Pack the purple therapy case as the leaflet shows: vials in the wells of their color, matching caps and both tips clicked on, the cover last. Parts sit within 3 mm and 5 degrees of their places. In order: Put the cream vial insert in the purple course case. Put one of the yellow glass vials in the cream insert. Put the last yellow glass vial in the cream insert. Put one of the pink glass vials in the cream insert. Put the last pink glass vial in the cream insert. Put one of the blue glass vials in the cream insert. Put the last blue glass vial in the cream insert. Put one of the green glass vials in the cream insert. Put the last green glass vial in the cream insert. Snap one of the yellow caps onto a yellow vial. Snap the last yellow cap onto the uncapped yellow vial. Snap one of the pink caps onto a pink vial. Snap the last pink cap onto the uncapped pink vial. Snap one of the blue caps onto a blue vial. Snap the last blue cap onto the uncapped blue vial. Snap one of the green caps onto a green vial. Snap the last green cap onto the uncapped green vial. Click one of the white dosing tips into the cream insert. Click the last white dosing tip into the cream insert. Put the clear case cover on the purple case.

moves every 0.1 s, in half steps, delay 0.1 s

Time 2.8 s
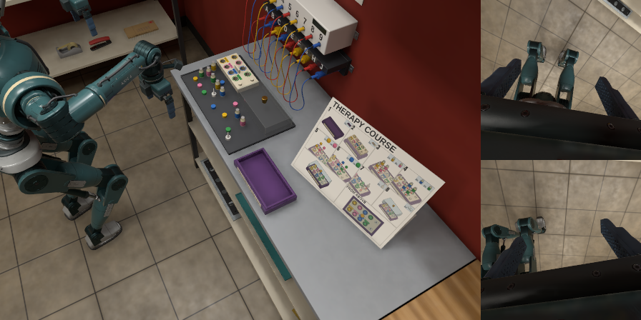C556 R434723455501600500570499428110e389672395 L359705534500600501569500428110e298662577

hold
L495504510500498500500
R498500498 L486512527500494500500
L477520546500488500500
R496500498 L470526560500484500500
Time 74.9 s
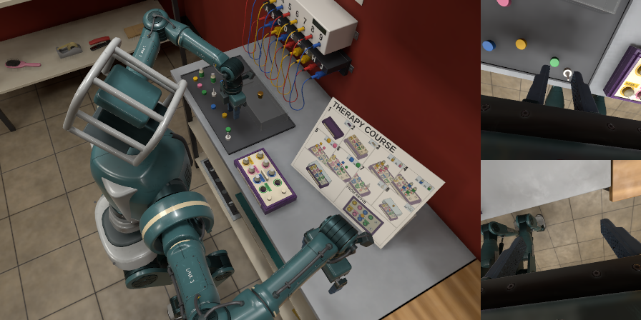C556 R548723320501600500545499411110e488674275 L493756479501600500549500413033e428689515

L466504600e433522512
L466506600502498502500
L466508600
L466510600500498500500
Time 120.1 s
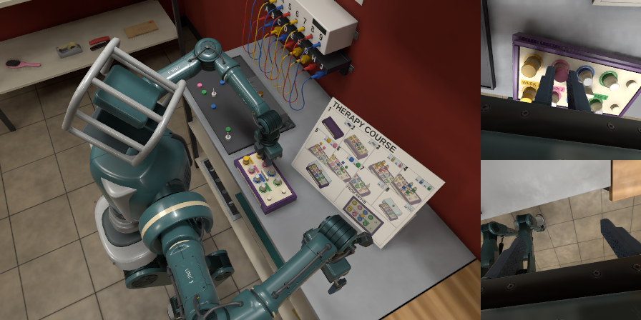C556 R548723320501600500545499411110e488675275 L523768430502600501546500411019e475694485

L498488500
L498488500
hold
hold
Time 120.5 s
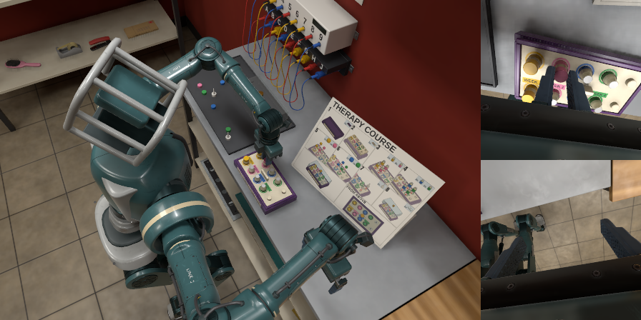C556 R548723320501600500545499411110e488674275 L523766430501600501546500411019e475694485

hold
L500504500
L500510500500500500514
hold
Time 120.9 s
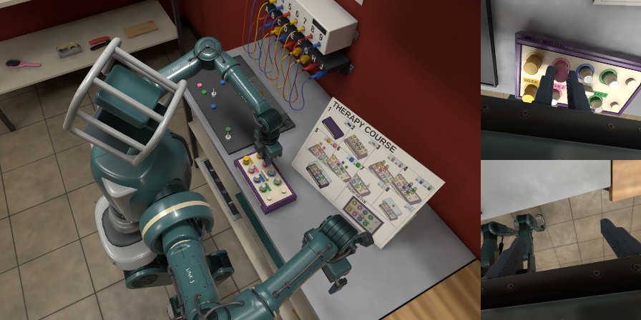C556 R548723320501600500545499411110e488674275 L523767430501600501546500411021e474694485

hold
hold
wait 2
L500484502
L496470506
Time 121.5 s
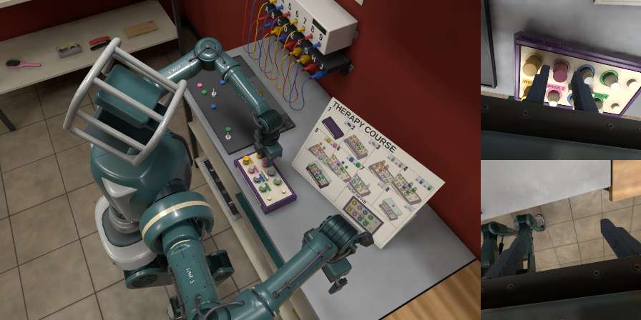C556 R548723320501600500545499411110e488674275 L523768430501600501546500411033e475694485

L484464527
L467468550e459476545
L454472575500498500500e440476562
L445480588e426486571
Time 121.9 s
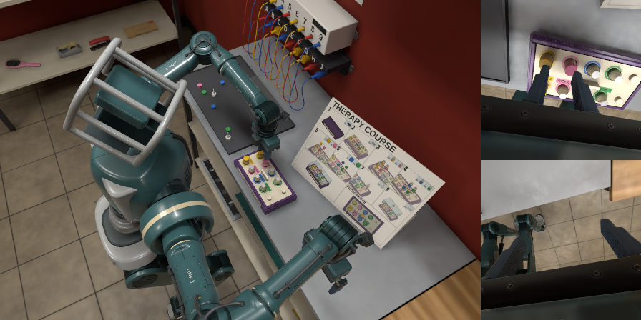C556 R548723320501600500545499411110e488674275 L520761436501600501546500411033e470690490

L442486594500498502500e418490569
L440490594500498502500
L440494594
L440496596500498500500
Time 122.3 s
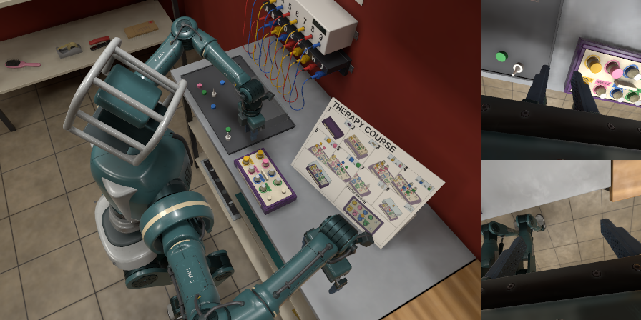C556 R548723320501600500545499411110e488674275 L508757455501600501548500412033e453688505

L442498596
L442500594500498502500e402512538
L440502594e402514530
L440502594502498500500e399522524
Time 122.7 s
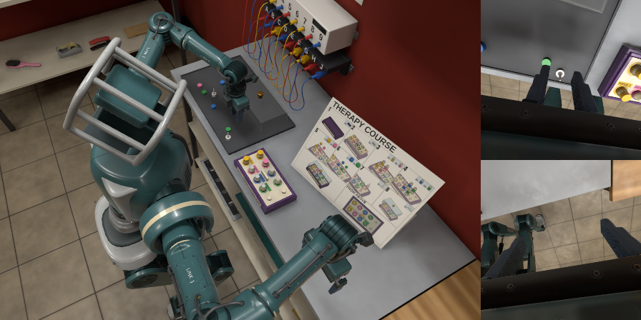C556 R548723320501600500545499411110e488674275 L495757475501600500549500413033e432691515

L442504596502496500500e405524516
L442504596
L442506594
L440508594500498502500
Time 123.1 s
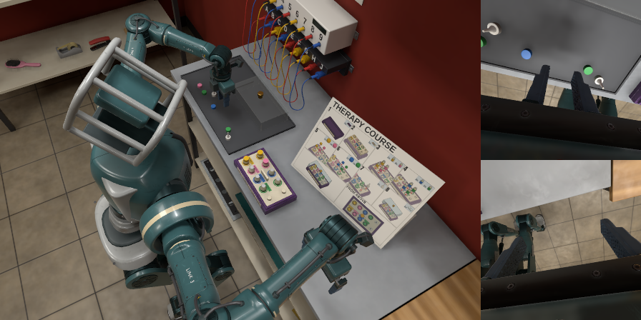C556 R548723320501600500545499411110e488675275 L483757495501600500550500414033e411696519

L440510596
L442512596
L442514594502498500500
L443516592
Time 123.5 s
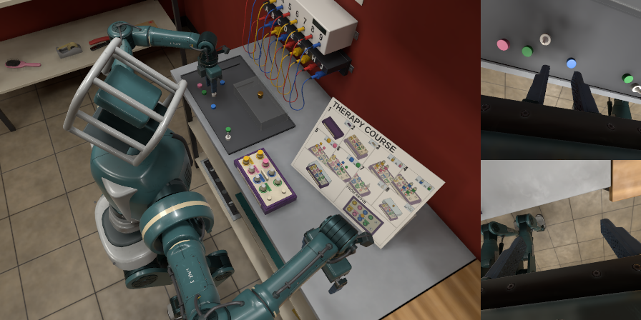C556 R548723320501600500545499411110e488675275 L470759515501600500551499414033e394703518

L451518579500498500500
L460520567
L471518548
L480514531502498500500
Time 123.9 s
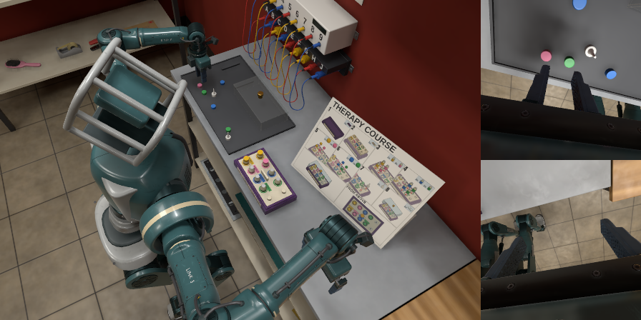C556 R548723320501600500545499411110e488674275 L460763532501600500552499415033e386708515

L489508517
hold
hold
hold
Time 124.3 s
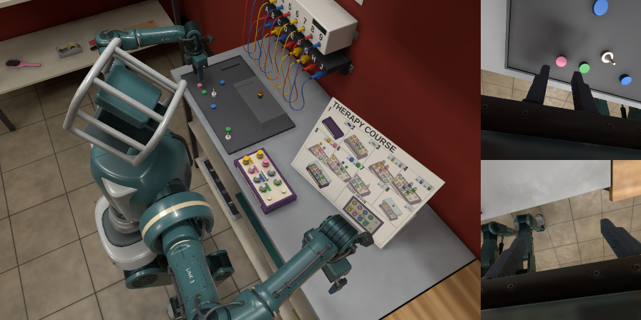C556 R548723320501600500545499411110e488674275 L457765537501600500553500415033e384708515

hold
L500514498
L502532498
L500548500
L500552500
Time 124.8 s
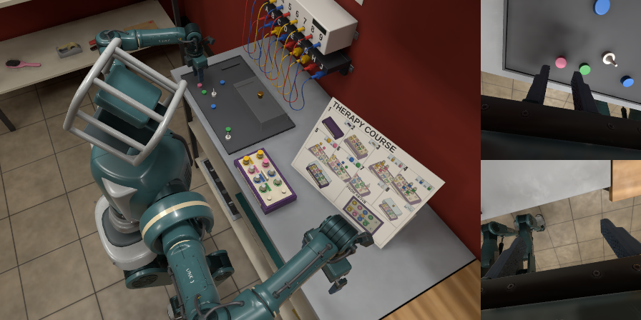C556 R548723320501600500545499411110e488674275 L457768537501600500553500415033e384709515

L500544500
L500532500500500500480
L500520500
L500510500
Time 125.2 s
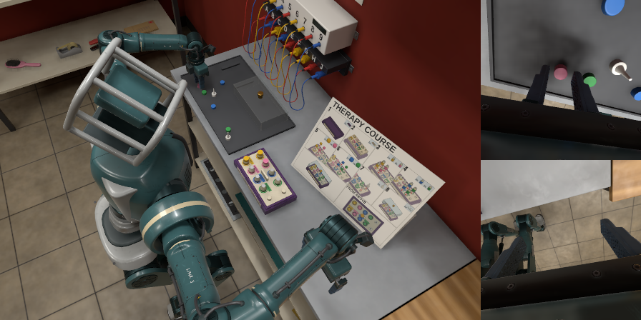C556 R548723320501600500545499411110e488674275 L458778537501600500553500415033e385709515

hold
hold
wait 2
L502486500500500500490
L504470496
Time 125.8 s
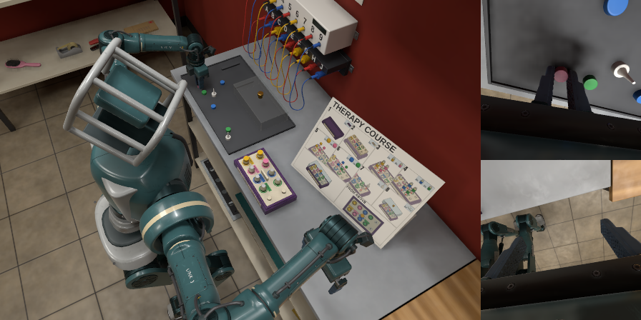C556 R548723320501600500545499411110e488674275 L458779537501600500553500415019e386709515

L509454481
L518448463
L528450440500502500500
Re500498500 L537454422e522480507
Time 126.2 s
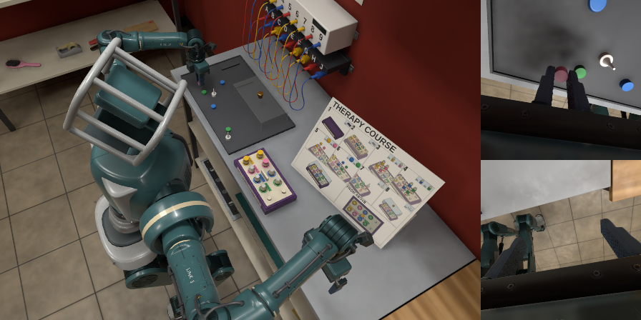C556 R548723320501600500545499411110e488674275 L459770533501600500553500415019e385709515

L543462413
L545470409500502500500
L542478407
L544480407498502500500
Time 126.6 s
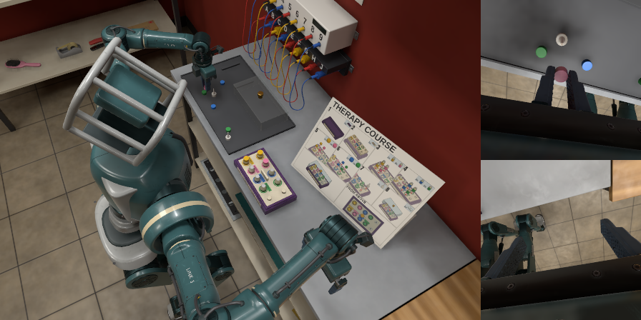C556 R548723320501600499545499411110e488674275 L468762515501600501552500414019e391704517

L544484407
L544488405498502500500e574462503
L544490405
L546490407500502498500
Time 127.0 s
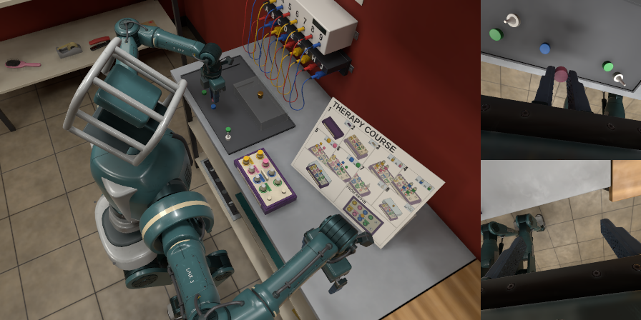C556 R548723320501600499545499411110e488674275 L476759495500600501551500414019e405698519

L546494407
L544496405498502500500
L544496405498502500500e599472474
L544498405e596472468
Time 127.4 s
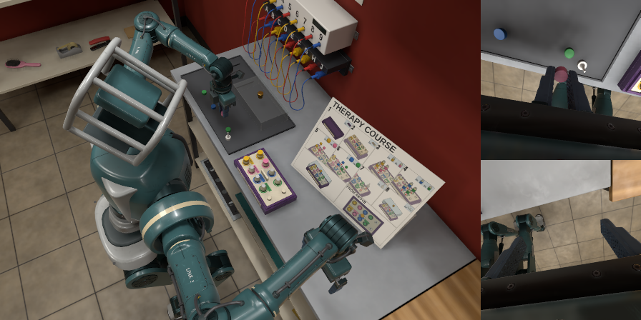C556 R548723320501600499545499411110e488674275 L486757475500600501550501413019e424692517

L546500407500502498500
L544504407
L546504407
L544508405498502500500e591492440
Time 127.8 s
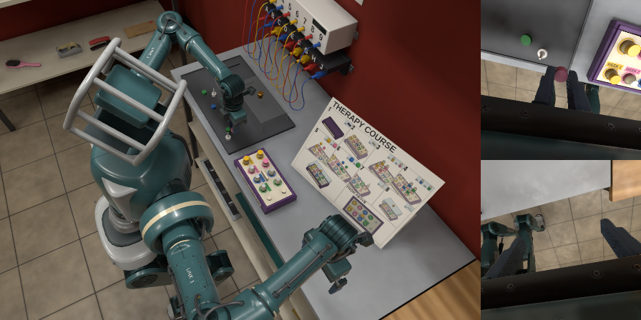C556 R548723320501600499545499411110e488674275 L495757455500600501549501413019e445687509

L544510405
L543514409500502500500
L539516421
L532516434500502498500
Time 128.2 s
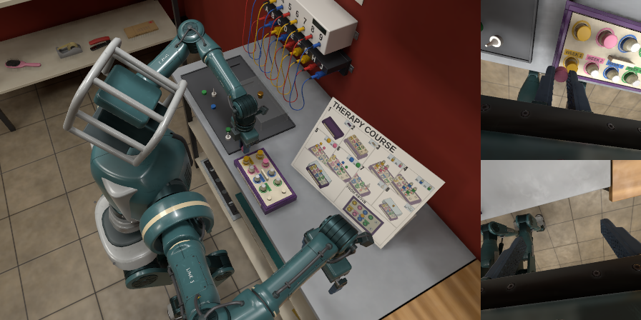C556 R548723320501600499545499411110e488674276 L504760435500600501548501412019e463687496

L523514452
L514512469
L507506484
hold
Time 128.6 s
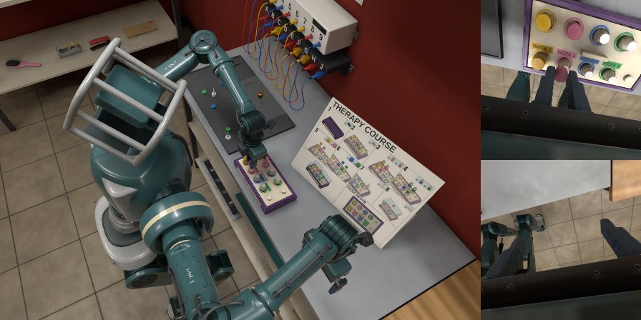C556 R548723320501600499545499411110e488674276 L510763424500600501547501412019e472689487

L502500500
hold
L500502502
L500510500
